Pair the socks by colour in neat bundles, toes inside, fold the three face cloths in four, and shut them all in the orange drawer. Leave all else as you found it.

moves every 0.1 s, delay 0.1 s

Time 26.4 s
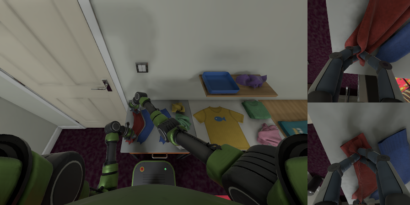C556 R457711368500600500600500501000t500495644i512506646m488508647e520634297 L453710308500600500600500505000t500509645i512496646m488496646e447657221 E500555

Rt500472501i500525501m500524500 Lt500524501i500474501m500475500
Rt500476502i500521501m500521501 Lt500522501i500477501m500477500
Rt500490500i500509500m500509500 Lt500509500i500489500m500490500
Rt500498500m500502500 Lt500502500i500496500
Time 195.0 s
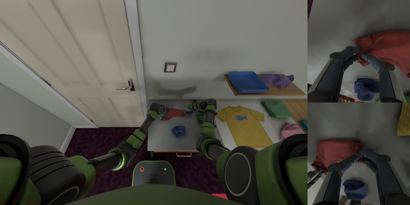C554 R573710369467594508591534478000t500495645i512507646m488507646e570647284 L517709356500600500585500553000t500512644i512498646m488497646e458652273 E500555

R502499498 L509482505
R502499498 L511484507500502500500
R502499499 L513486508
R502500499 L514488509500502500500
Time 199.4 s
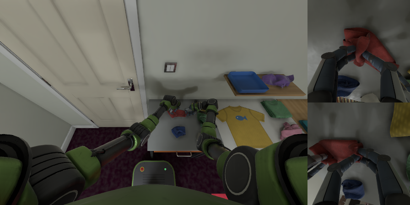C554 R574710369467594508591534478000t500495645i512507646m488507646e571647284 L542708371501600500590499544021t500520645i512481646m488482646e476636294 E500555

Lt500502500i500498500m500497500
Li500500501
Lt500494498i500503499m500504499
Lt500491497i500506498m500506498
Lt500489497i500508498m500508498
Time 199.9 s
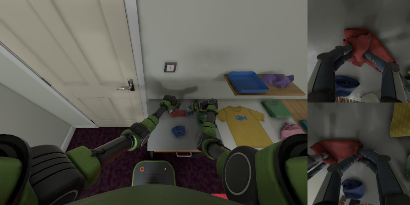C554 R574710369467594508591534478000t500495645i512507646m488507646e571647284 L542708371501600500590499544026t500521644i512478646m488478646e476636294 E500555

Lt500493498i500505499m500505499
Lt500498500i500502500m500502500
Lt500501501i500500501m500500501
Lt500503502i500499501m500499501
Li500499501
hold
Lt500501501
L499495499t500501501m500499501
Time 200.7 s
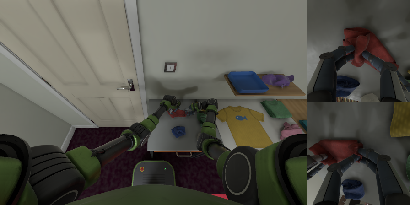C554 R574710369467594508591534478000t500495645i512507646m488507646e571647284 L542708371501600500590499544018t500517644i512481646m488482646e476636294 E500555

L498488499500500501500
L496480498
L492473496
L484472494500500501500t500506500i500496500m500496500
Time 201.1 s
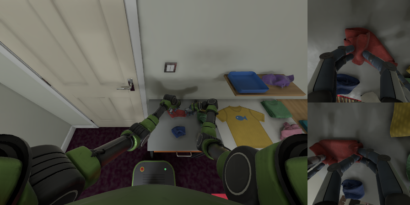C554 R574710369467594508591534478000t500495645i512507646m488507646e571647284 L542705371500600500590500544020t500518645i512481646m488481646e476636294 E500555

L475474491500501501500i500496501
L465478489500502501500
L457482487500503500500
L453486485500503500500i500499500
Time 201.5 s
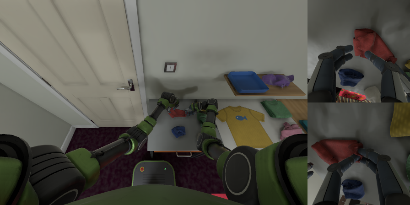C554 R574710369467594508591534478000t500495645i512507646m488507646e571647284 L534696369499600500590500543029t500524645i512478647m488477646e468643288 E500555

L451488484500503500500
L452489484500503500500
L454490485
L459492487499502500500
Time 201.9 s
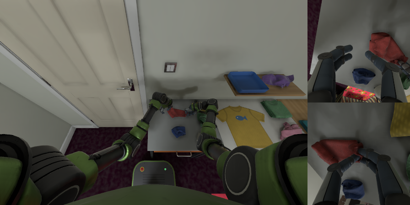C554 R575710369467594508591534478000t500495645i512507646m488507646e571647284 L519692364500600501592500540030t500524645i512477647m488477646e460649281 E500555

L465493489499502501500
L474495492
hold
hold
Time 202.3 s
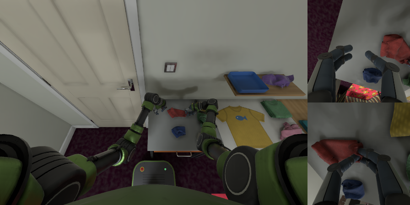C554 R575710369467594508591534478000t500495645i512507646m488507646e571647284 L508690361500600500593500538030t500524645i512477647m488477646e456651277 E500555

hold
L499499499
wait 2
R498495499500500498500 L496498498
R496491500500499496500 L491498498
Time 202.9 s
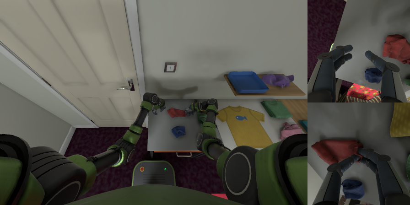C554 R575710369467594508591534478000t500495645i512507646m488507646e571647284 L507690361499600500593501538030t500524645i512477647m488477646e455651277 E500555

R494486501499498493500 L486497497
R493481501499497490500 L482497497500500499500
R491478502498496488500 L479497496
R489476502498496487500 L477496496
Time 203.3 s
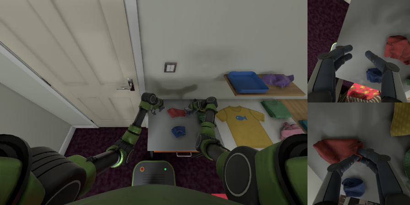C554 R573706369474596506594526479000t500495645i512507646m488507646e568648283 L503689360500600500593500538030t500524645i512477647m488477646e453652275 E500555

R486476503498494488500 L476496495
R484478503498493489500 L475496494501500500500
R482480503499491490500 L476496493
R480481503499490492500 L476496493
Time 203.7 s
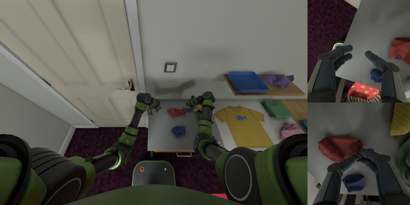C554 R570700370486599503598514484000t500495645i512507646m488507646e566648284 L497688359500600500593500538030t500524645i512477647m488477646e451653273 E500555

R478482503499489492500 L477496492
R477483503499489493500 L476496492
R476486503500489492500 L476496492
R475489502500489492500 L476495491
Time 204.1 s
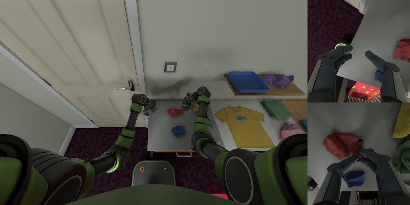C554 R563694371496600501600504497000t500495645i512507646m488507646e561647287 L488687357500600501593500538030t500524645i512477647m488477646e448654269 E500555

R474493501501489491500 L476496490
R473496500501488490500 L476496490
R472499499501488489500 L476495490
R472501498501488488500 L475496489
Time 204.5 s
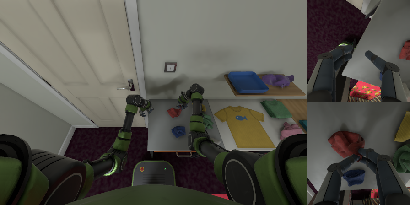C554 R555691372507600502599493510000t500495645i512507646m488507646e557647288 L481686354500600501593499538030t500524645i512477647m488477646e445655266 E500555

R473504497502489488500 L476496489
R474507496502489488500 L477496489
R476510495503490489500 L479496489
R478513495503491490500 L480497489
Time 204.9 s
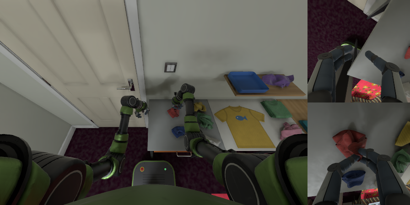C554 R548693372518598504596481521000t500495645i512507646m488507646e553648287 L474685351500600501593499538030t500524645i512477647m488477646e444656263 E500555

R480516494503492491500 L481497489
R482519493503493491500 L482498489
R483520493503493492500 L484497490
R485519493502494494500 L485498490
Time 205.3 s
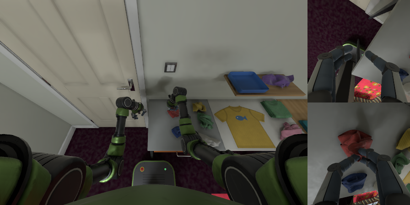C554 R541699370529595510590469530000t500495645i512507646m488507646e548649284 L467684348500600501593499538030t500524645i512477647m488477646e442657259 E500555

R487517494499496501500 L488498491
R490515495497498509500 L491499492
R493512496496499512500 L494499494
R495510497496499511500 L496499496
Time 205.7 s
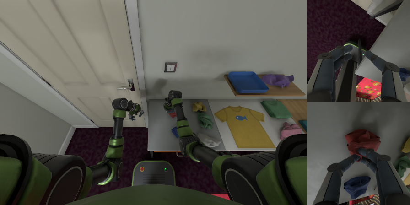C554 R537704369529595511589469533000t500495645i512507646m488507646e547650283 L463684345500600501593499538030t500524645i512477647m488477646e442657257 E500555

hold
hold
hold
hold
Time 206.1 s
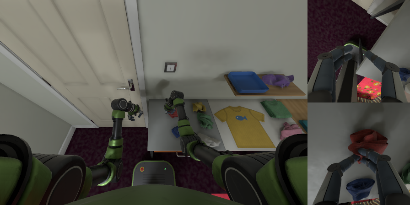C554 R535706368520598508591479535000t500495645i512507646m488507646e548649284 L462683345500600500593500538030t500524645i512477647m488477646e442657256 E500555

hold
L500500499
hold
hold
R501500498 L501500498
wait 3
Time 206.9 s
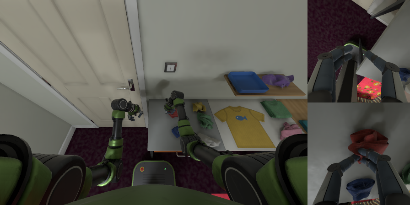C554 R535707368520598508591479535000t500495645i512507646m488507646e548649284 L462684344500600500593500538030t500524645i512477647m488477646e442657256 E500555

hold
R500498501500501500500
R500497502500502500500
R499497504500503500500
R499497504500505501500
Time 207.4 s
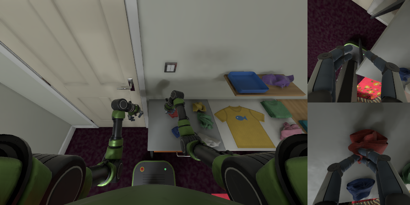C554 R535706369520598507592479534000t500495645i512507646m488507646e548649284 L462684344500600500593500538030t500524645i512477647m488477646e442657256 E500555

R500498505500505502500
R500500505499505503500
R500502504499504503500
R500502503
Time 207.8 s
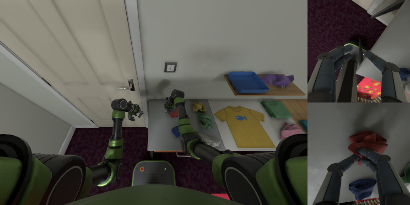C554 R535706370518598506594481529000t500495645i512507646m488507646e548649286 L462684344500600500593500538030t500524645i512477647m488477646e442657256 E500555

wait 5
Ri500478488m500476487
Rt500517489i500487493m500486492
R500500499t500494498i500507498m500506498
Rt500477501i500520500m500520500
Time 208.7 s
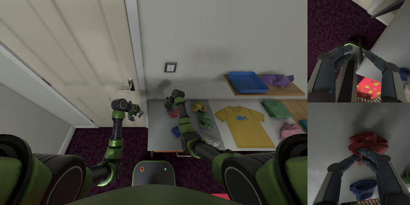C554 R535707371517598505594482528000t500495644i512507646m488507646e549648287 L462684344500600500593500538030t500524645i512477647m488477646e442657256 E500555

Rt500473502i500523501m500523501
Rt500477502i500520502m500520502
Rt500490501i500509501m500509501
Rt500498500i500502500
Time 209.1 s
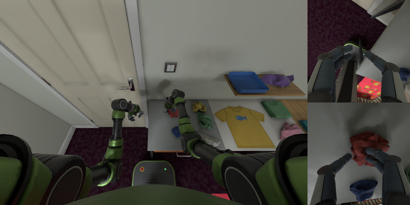C554 R535707371517598505594482528042t500469646i512529647m488528647e549648287 L462684344500600500593500538030t500524645i512477647m488477646e442657256 E500555

Rt500501500
Rm500499500
Rt500501500
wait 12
R500493499500501501500t500493500i500507500m500508500
R500486499500502502500t500491500i500509500m500509500
R500478498499504504500
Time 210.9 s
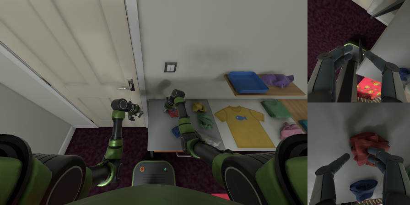C554 R535706371516599505595483527047t500467646i512532647m488531647e549648287 L462684344500600500593500538030t500524645i512477647m488477646e442657256 E500555

R501473497499505506500
R504470494499507507500
R507469490499509507500
R511471485499512506500
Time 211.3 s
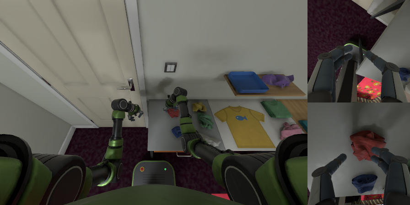C554 R536697370510599503597489521059t500461646i512538646m488537647e551649285 L462684344500600500593500538030t500524645i512477647m488477646e442657256 E500555

R515474480499515505500
R518477476499518505500
R520480473499519505500
R520481474500519504500
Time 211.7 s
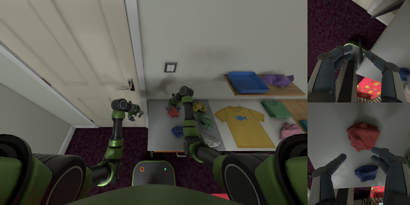C554 R539690365505600501600495507060t500461646i512538646m488537647e552651281 L462684344500600500593500538030t500524645i512477647m488477646e442657256 E500555

R518483476500517504500
R516485479500514503500
R512489483499510502500
R507493489
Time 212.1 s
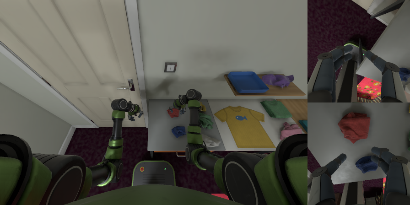C554 R546684357500600501599500486060t500461646i512538646m488537647e554654271 L462684344500600500593500538030t500524645i512477647m488477646e442657256 E500555

R504496494
R501498497500501500500
hold
hold
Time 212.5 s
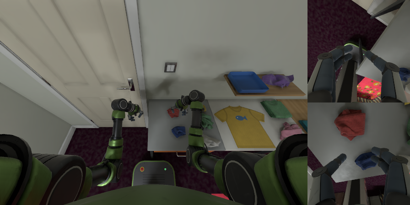C554 R547683355500600500598500483060t500461646i512538646m488537647e555654270 L462684345500600500593500538030t500524645i512477647m488477646e442657256 E500555

R500499499
B498499500
B493495500
L500499499 B486489500
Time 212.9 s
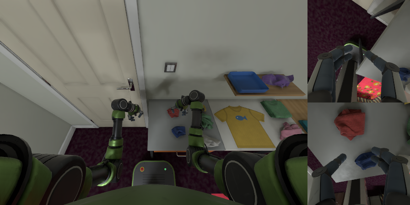C554 R547683354500600500598500482060t500461646i512538646m488537647e555654270 L462684344500600500593500538030t500524645i512477647m488477646e442657256 E500555

B479482500
B471476500
B465472500
B460468499
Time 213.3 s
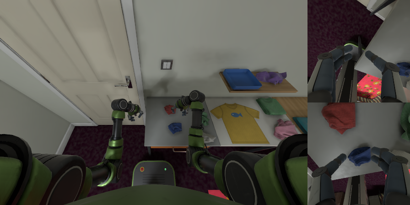C555 R549680355500600500598500482060t500461646i512538646m488537647e555652272 L464681345500600500593500538030t500524645i512477647m488477646e442654258 E500555

B456464499
R500500500 B452461500
B449459500
B448458499
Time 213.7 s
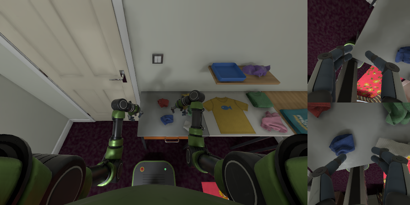C555 R558686342500600500599500484060t500461646i512538646m488537647e567657258 L473687331500600500592500539030t500524645i512477647m488477646e454660243 E500555

B447458499
B448458499
B449459500
B452461500
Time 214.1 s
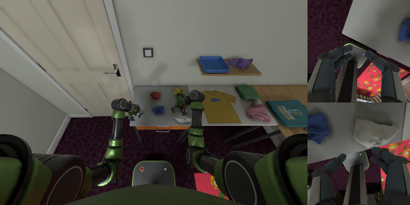C555 R552682350500600500599500483060t500461646i512538646m488537647e558654269 L468683340500600501592500538030t500524645i512477647m488477646e445656254 E500555

B455464499
B460468499
B466472500
B472477500
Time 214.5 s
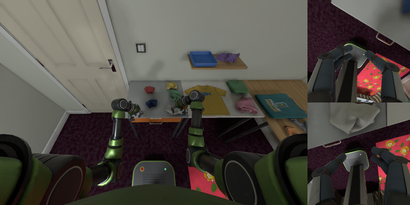C555 R554682351500600500598500483060t500461646i512538646m488537647e561653267 L469682341500600501593500538030t500524645i512477647m488477646e448656253 E500555

B478483500
B485488500
B493494500
hold
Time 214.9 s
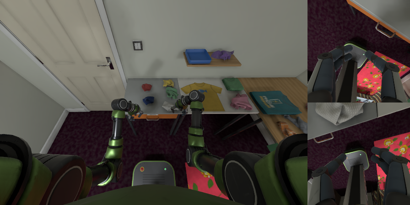C555 R553684351500600500599500484060t500461646i512538646m488537647e561655267 L468684340500600501592500539030t500524645i512477647m488477646e448658252 E500555

hold
L500503499501502500500t500505500i500495500m500495500
L503504497503505501500t500511500i500489500m500489500
L506507494506510503500
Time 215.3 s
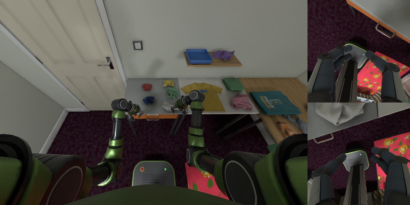C555 R553684351500600500599500484060t500461646i512538646m488537647e562655266 L469685340500600501593500537038t500528645i512473647m488473647e449658250 E500555

L508510494508514505500
L509513494509517505500
L509515495510519506500
L510517494510520506500
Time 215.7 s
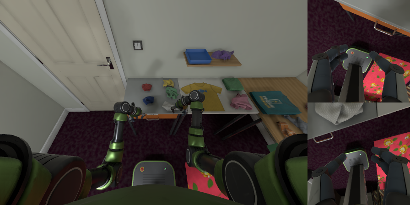C555 R553684351500600500599500484060t500461646i512538646m488537647e561655267 L471689339495599511598502520051t500535645i512466647m488466647e448658247 E500555

L510516494510520506500
L510516493510520506500
L510516493511520505500
L510517494511520505500
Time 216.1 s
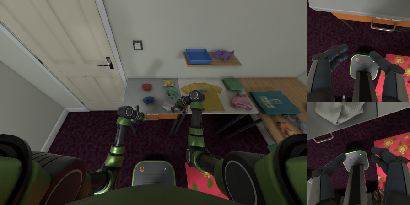C555 R553684351500600500599500484060t500461646i512538646m488537647e561655266 L474695337492597524600508498051t500535645i512466647m488466647e448658241 E500555

L510517494511520506500
L509517494511520506500
L510517493510520506500
L509517494510520506500
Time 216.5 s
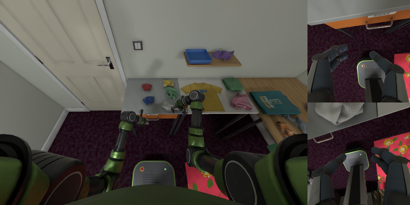C555 R553684351500600500599500484060t500461646i512538646m488537647e561655267 L477700336493593537596516478051t500535645i512466647m488466647e447658236 E500555

L509517494510520506500
L509516495511520506500
L510517495511520506500
L510517497510519508500
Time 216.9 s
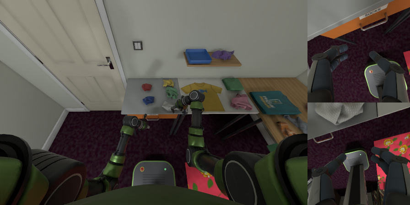C555 R553684351500600500599500484060t500461646i512538646m488537647e561655267 L481706335496587549587527459051t500535645i512466647m488466647e446658231 E500555

L510517500510518510500
L510518502509517513500
L511518504510516514500
L511518505510515515500
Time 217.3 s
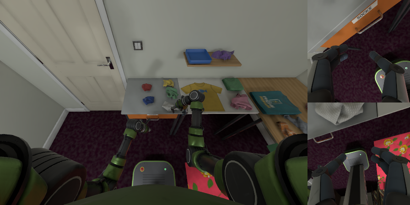C555 R553684351500600500599500484060t500461646i512538646m488537647e561655267 L484712336496581559573542447051t500535645i512466647m488466647e445658231 E500555

L511518505510515515500
L511518505510515515500
L511518505509515515500
L510518506510515515500
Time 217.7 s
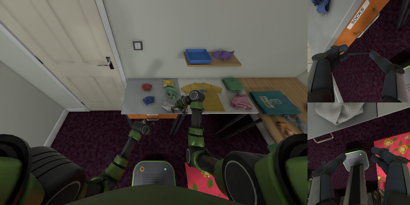C555 R553684351500600500599500484060t500461646i512538646m488537647e561655267 L487717338493574567558558442052t500535645i512466647m488466647e444658232 E500555

L510518506510514515500
L510518506510515515500
L511518506510515516500
L510518506510515516500
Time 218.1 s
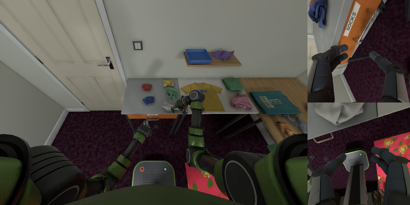C555 R553684351500600500599500484060t500461646i512538646m488537647e561655267 L491724341493564577534574442052t500535645i512466647m488466647e445658236 E500555

L510517506510515515500
L509516505509514515500
L509515504508513514500
L507513504507511511500
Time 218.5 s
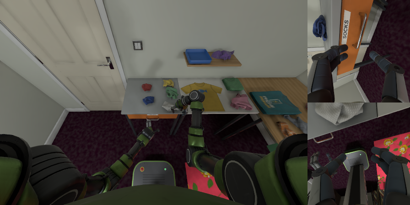C555 R553684351500600500599500484060t500461646i512538646m488537647e561655267 L494729343496554584511584446052t500535645i512466647m488466647e446658239 E500555

L506510503505508508500
L503506502
L502503500
hold
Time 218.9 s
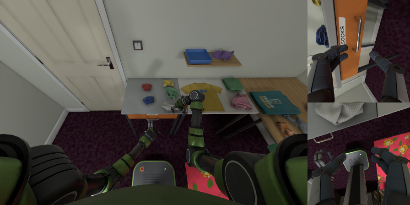C555 R553684351500600500599500484060t500461646i512538646m488537647e561655267 L495731344498551586502586449052t500535645i512466647m488466647e447658240 E500555

L500500499
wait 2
L501502503501500500500t500495500i500505500m500505500
L502504507502500500500
L503506512503500500500i500505500m500505500
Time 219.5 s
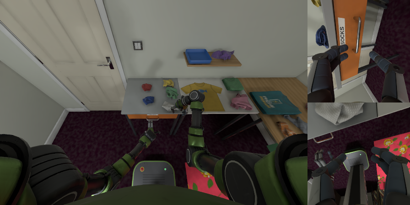C555 R553684351500600500599500484060t500461646i512538646m488537647e561655267 L496732345498550587501587450048t500533645i512468647m488468647e447658240 E500555

L505508516505500500500t500495500i500505500m500505500
L505509518506500500500t500499500i500501500m500501500
L506510518506500500500t500492498i500507498m500506498
L505508515t500498500i500503500m500503500
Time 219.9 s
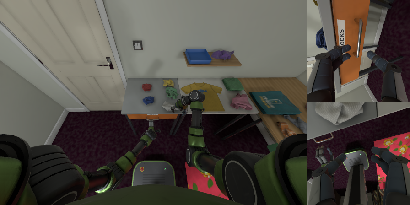C555 R553684351500600500599500484060t500461646i512538646m488537647e561655267 L497735350498545589501589455039t500529645i512472647m488472647e450658244 E500555

L504507512503501500500t500492498i500507499m500507499
L502504507t500501501i500500501m500500501
L501502504
hold
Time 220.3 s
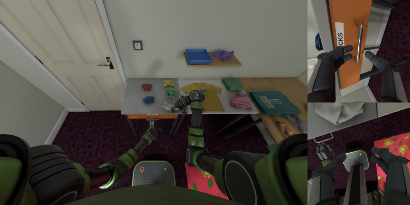C555 R553684351500600500599500484060t500461646i512538646m488537647e561655266 L498737354499542591501591458030t500524645i512477646m488477646e453658249 E500555

hold
Li500499500
hold
L500500500
L500501502
L500501504
L499502506
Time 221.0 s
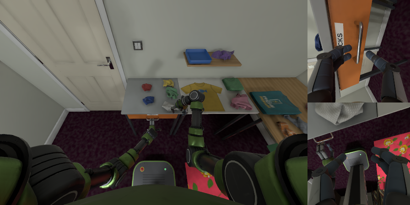C555 R553684351500600500599500484060t500461646i512538646m488537647e561655267 L499737355499542591501591458034t500526645i512475647m488475647e454658250 E500555

L499502506
L500502506500499500500
L500502506
L500503506
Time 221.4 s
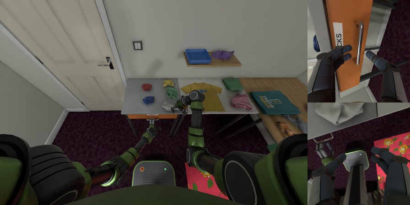C555 R553684351500600500599500484060t500461646i512538646m488537647e561655266 L498738357499542591501591458034t500526645i512475647m488475647e455658251 E500555

L500503506
L500502507
L500502506
L500502506
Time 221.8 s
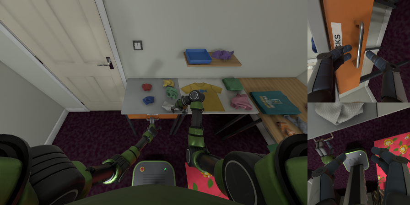C555 R553684351500600500599500484060t500461646i512538646m488537647e561655266 L498739359498542591501591458034t500526645i512475647m488475647e457657254 E500555

L500503506
L500503506
L500502506
hold
